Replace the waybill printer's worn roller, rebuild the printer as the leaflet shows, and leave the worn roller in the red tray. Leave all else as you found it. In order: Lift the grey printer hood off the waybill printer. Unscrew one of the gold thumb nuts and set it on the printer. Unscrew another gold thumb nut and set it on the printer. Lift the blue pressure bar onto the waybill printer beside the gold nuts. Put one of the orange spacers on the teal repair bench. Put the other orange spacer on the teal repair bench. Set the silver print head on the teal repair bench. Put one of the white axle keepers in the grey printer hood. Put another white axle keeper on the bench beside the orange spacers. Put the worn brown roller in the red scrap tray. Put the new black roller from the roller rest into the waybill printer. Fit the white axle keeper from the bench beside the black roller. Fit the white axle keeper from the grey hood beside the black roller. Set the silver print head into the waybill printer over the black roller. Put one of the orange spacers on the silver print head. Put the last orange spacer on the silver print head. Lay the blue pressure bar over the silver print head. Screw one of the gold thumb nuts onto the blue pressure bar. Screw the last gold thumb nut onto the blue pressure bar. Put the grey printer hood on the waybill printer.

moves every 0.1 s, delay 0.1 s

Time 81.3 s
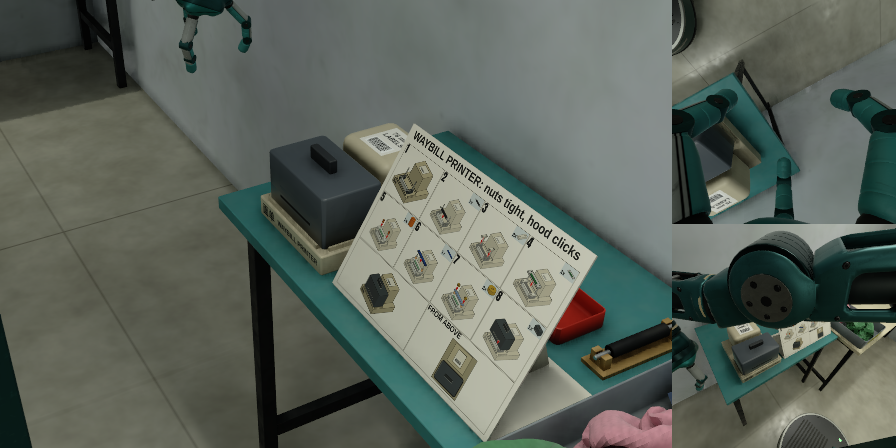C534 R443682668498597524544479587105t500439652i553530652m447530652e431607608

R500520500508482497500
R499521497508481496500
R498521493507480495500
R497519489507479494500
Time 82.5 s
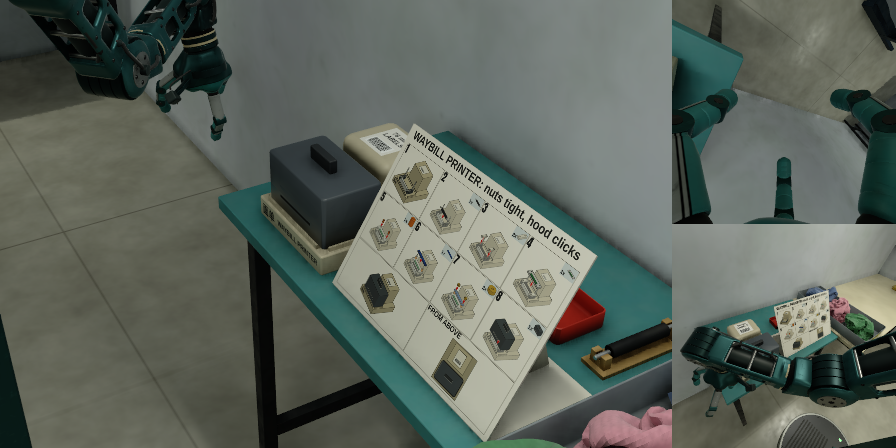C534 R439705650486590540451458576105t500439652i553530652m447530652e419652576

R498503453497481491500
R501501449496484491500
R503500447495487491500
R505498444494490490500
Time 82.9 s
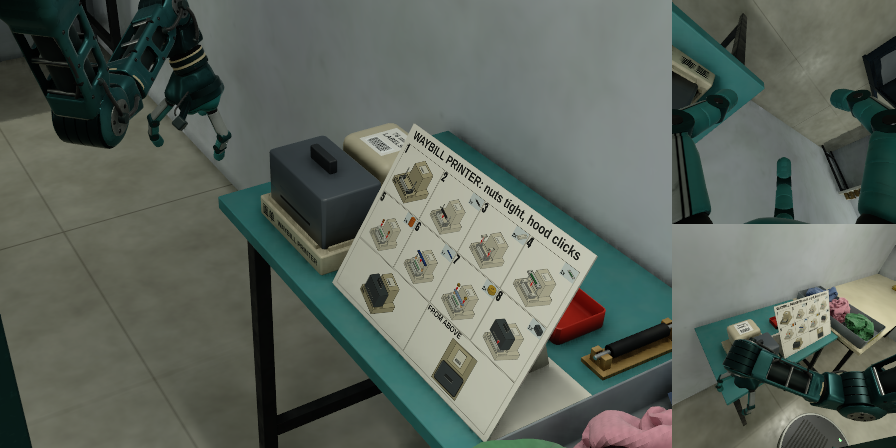C534 R438707630487594533425469559105t500439652i553530652m447530652e413662557

R506496442493492491500
R506494442493494492500
R506493444493497492500
R504491446493498493500
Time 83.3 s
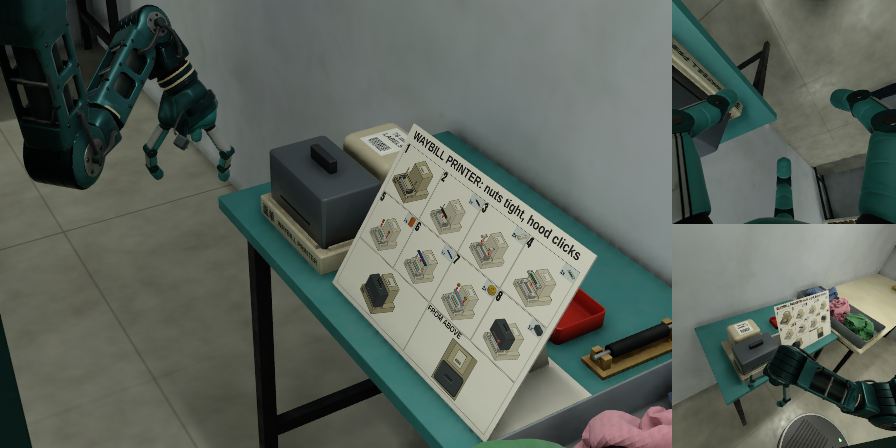C534 R441705602498598522413487548105t500439652i553530652m447530652e407666538

R503490450493499494500
R502489454493500494500
R501489459494500495500
R501489465495500496500
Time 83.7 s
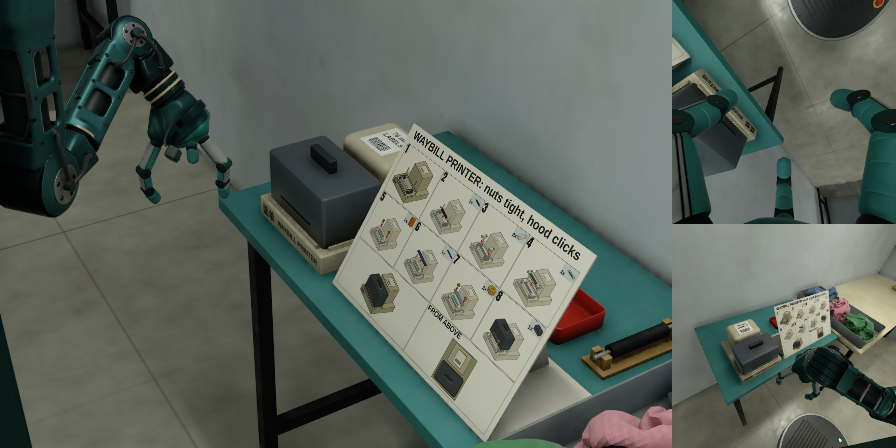C534 R443700579507599512412501547105t500439652i553530652m447530652e402665522

R500490471495501497500
R500492476496501498500
R500494482497500498500
R500496490
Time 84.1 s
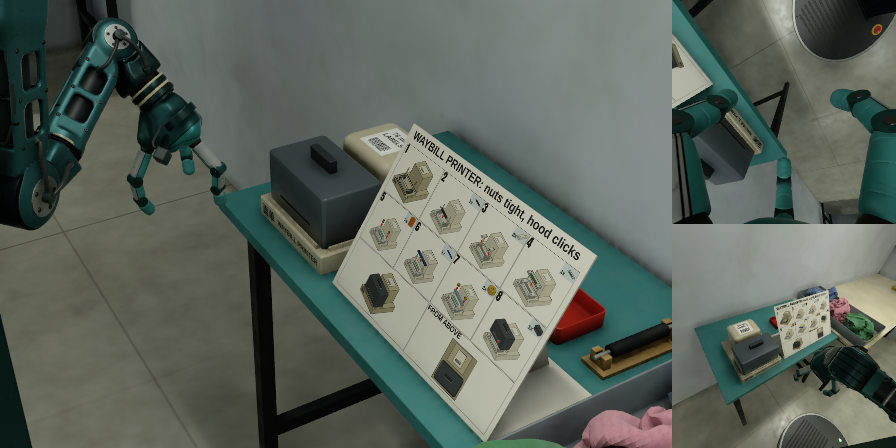C534 R443696566512599506412507547105t500439652i553530652m447530652e398664513

R500498495499500499500
R500499499
hold
hold
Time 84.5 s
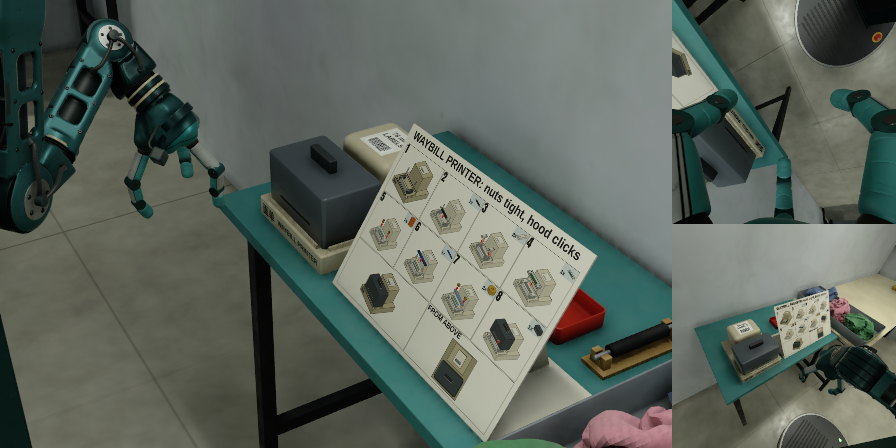C534 R443695562514599504412510547105t500439652i553530652m447530652e397663511

hold
B503500501
B511500506
B524500513
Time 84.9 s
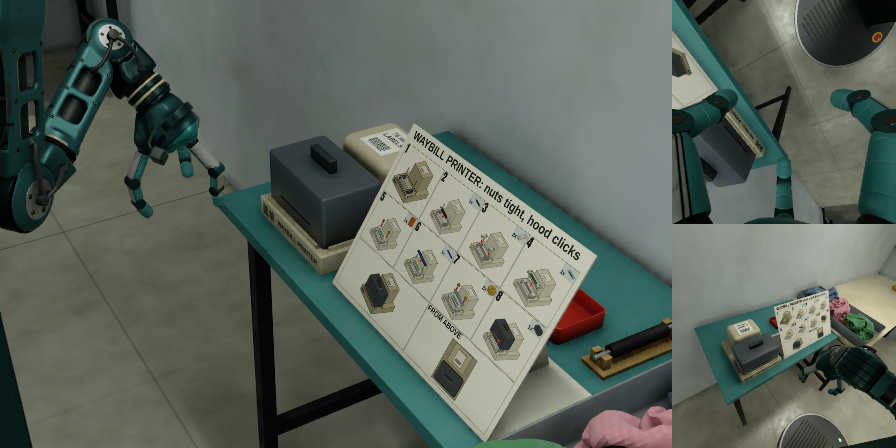C534 R443695562514599504412510547105t500439652i553530652m447530652e398663511

B537501521
B548501526
B556501529
B560502532
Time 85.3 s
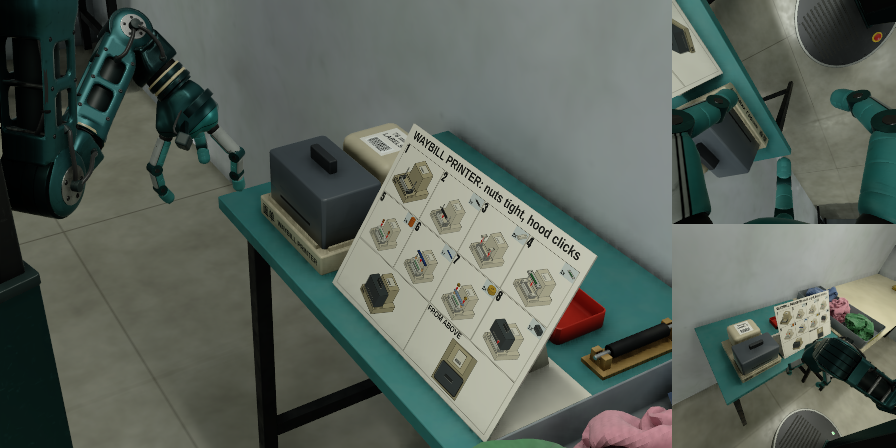C534 R449694572514599505410510543105t500439652i553530652m447530652e409663521

B561502534
B559502531
B554501528
B545501523
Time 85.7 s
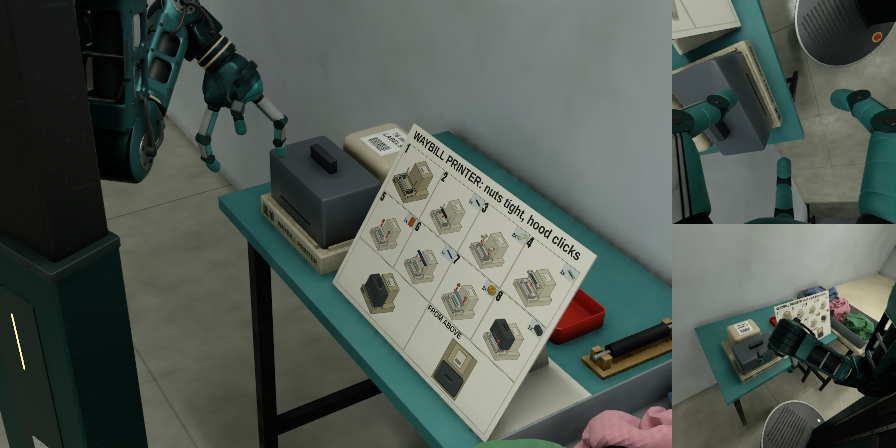C534 R464695597513599506406510534105t500439652i553530652m447530652e428663542

B534501518
B523500512
hold
hold
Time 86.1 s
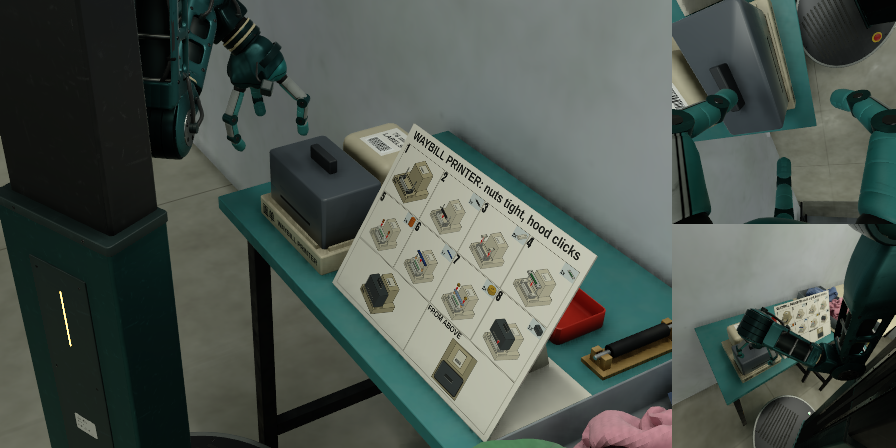C534 R472695615512599507404510527105t500439652i553530652m447530652e438663555

hold
hold
hold
hold
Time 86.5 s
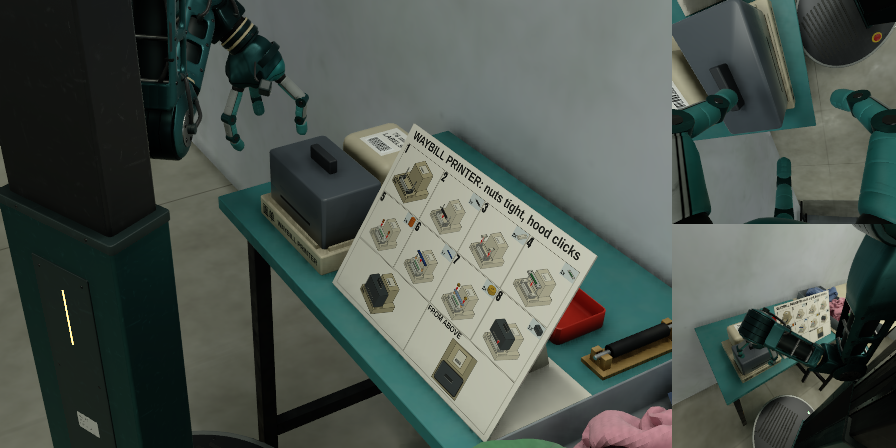C534 R471695614513599507404510527105t500439652i553530652m447530652e438663555

hold
hold
hold
hold
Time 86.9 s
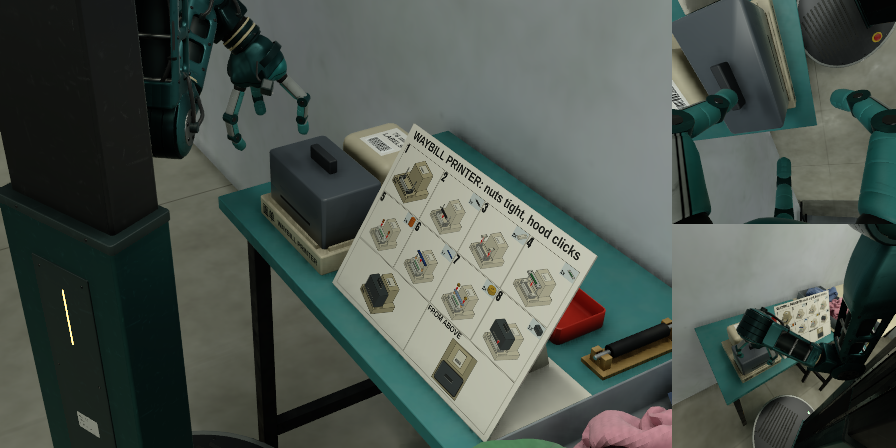C534 R472695615512599507404510527105t500439652i553530652m447530652e438663555

R503498501500501500500t500505500i497498500m503498500
R508498502499502501500t500511500i492495500m508495500
R518503503498505503500t500513500i489494500m511494500
R528508504498508504500i489494500m511494500
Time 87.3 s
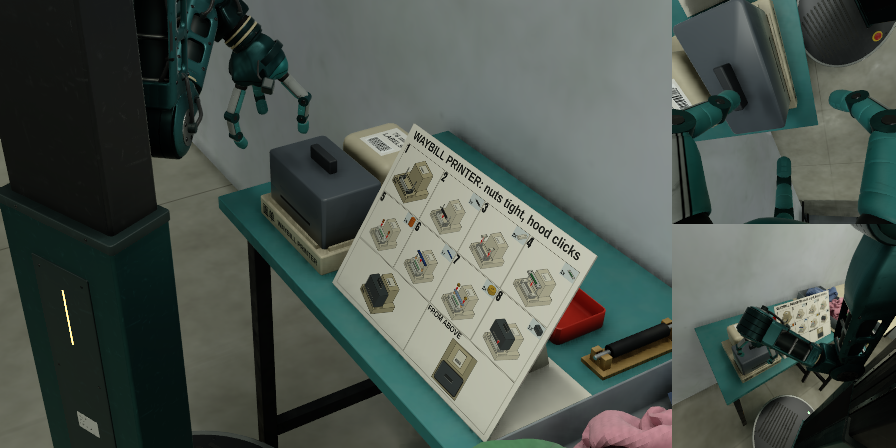C534 R473694615512599506405510529098t500444653i550529652m450529652e437663557

R536512506498510505500t500503500i495497500m505497500
R540515507498511505500t500504500i496498500m504498500
R538516506498511505500t500504500i496498500m504498500
R532514505498509504500t500510498i487493498m513493498
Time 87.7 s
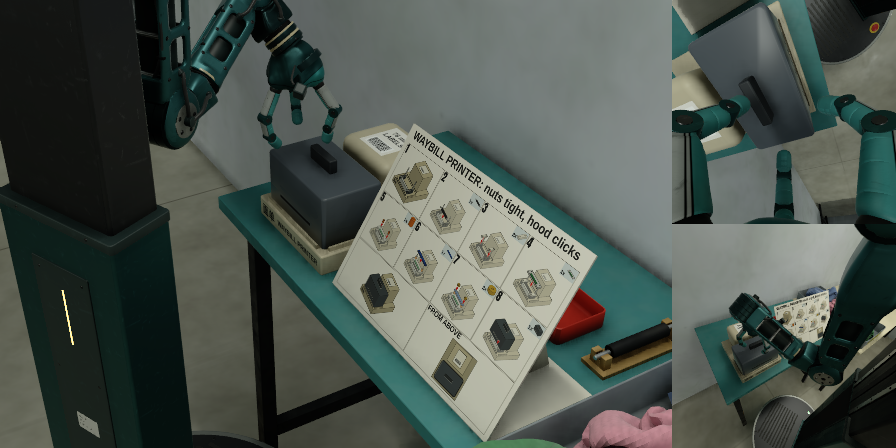C534 R488699617504600502409503542078t500453653i541524652m459524652e438666570

R520511503499506502500t500502500i499499500m501499500
R509508501499503501500t500510499i488493498m512493498
R502504499t500497501i504502501m496502501
R500501500
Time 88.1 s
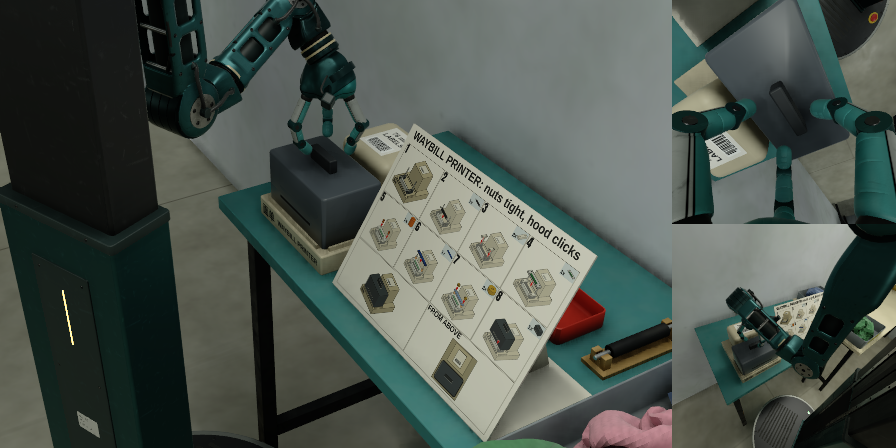C534 R497705618499600500414499551062t500460652i534519652m466519652e443666578

hold
hold
R501506500t500503500i498499500m502499500
R501512500t500505500i496498500m504498500
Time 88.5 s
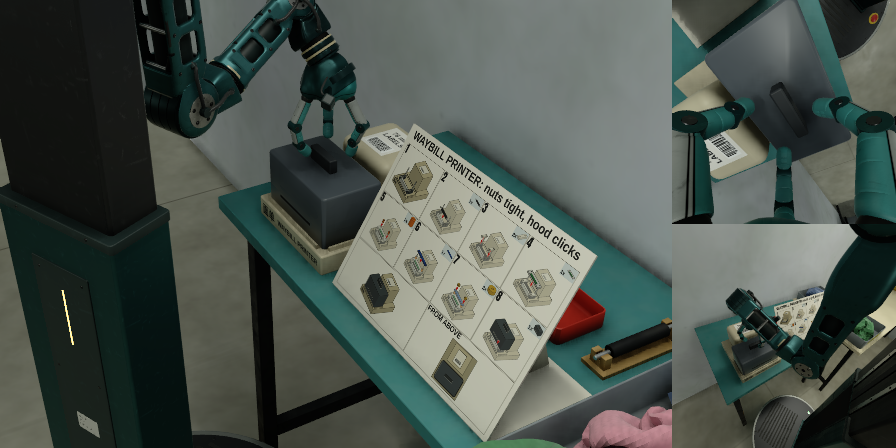C534 R497705618500600500414500551068t500457652i536521652m464521652e443666578

R500514501t500505500
R500512501t500505500i496498500m504498500
R500507500t500505500i496498500m504498500
Rt500505500i496498500m504498500
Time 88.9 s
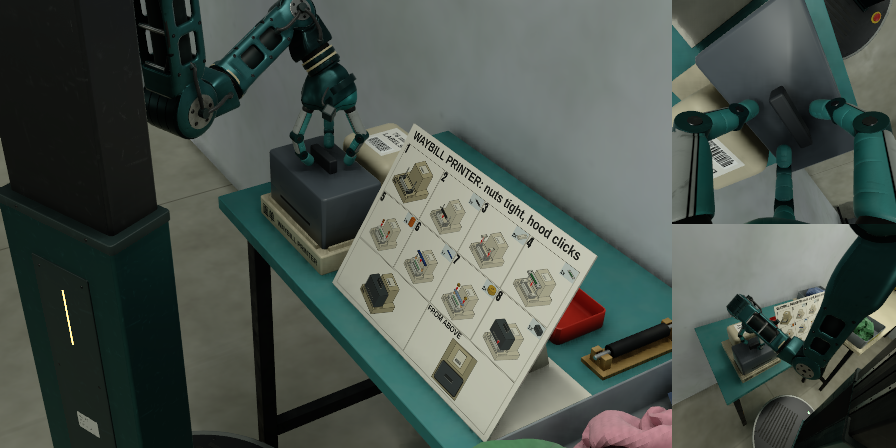C534 R498710619500600500414500551059t500462653i533519652m467519652e442666578

Rt500505500i496498500m504498500
R501500500t500505500i496498500m504498500
Rt500505500i496498500m504498500
Rt500505500i496498500m504498500
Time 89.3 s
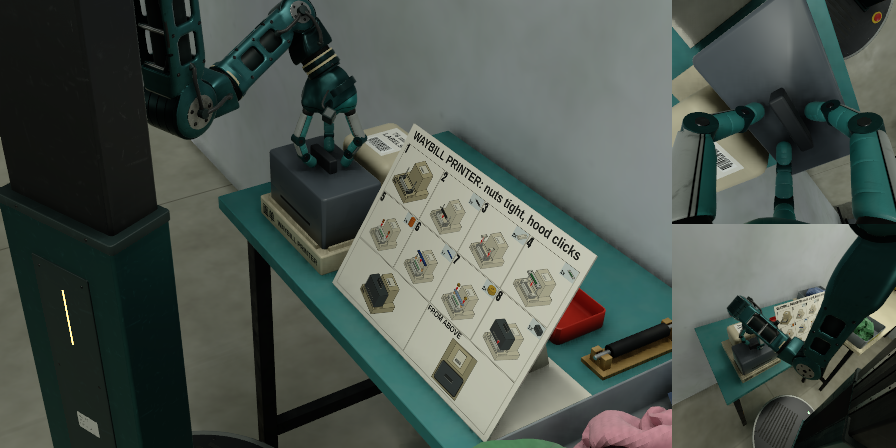C534 R498711619500600500414500551048t500469652i528516652m472516652e442666577

Rt500505500i496498500m504498500
Rt500505500i496498500m504498500
Rt500505500i496498500m504498500
Rt500505500i496498500m504498500
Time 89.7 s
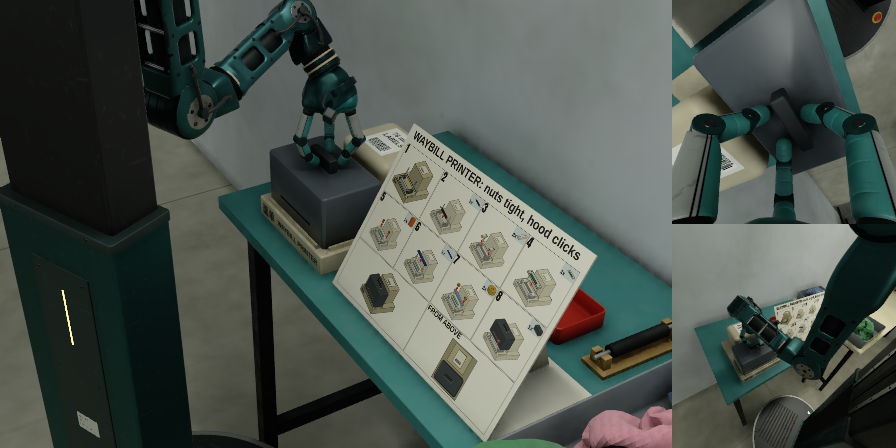C534 R498711619500600500414500551037t500475652i524514652m476514652e442666578

Rt500505500i501500500m504498500
Rt500505500i501500500m504498500
R500500501t500505500m504498500
Rt500505500m504498500
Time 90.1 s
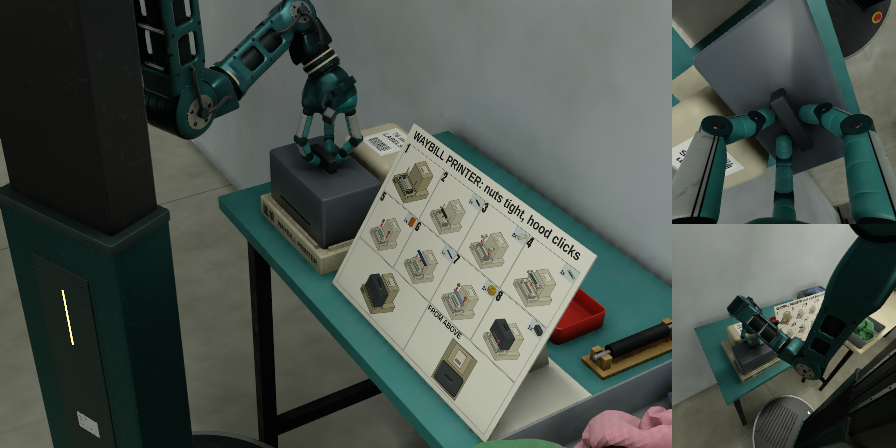C534 R498711619500600500414500551030t500480652i523513653m480512652e442666577

Rt500505500m504498500
Rt500505500m504498500
Rt500505500m504498500
Rt500505500m504498500
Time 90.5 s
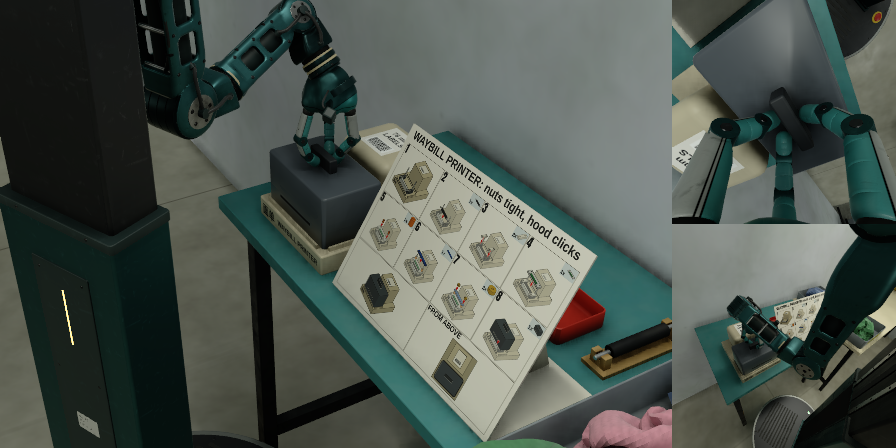C534 R498711619500600500414500551023t500487653i524514653m484509652e442666578

Rt500505500m504498500
Rt500505500m504498500
Rt500501500m504497500
Rt500499499m504497500
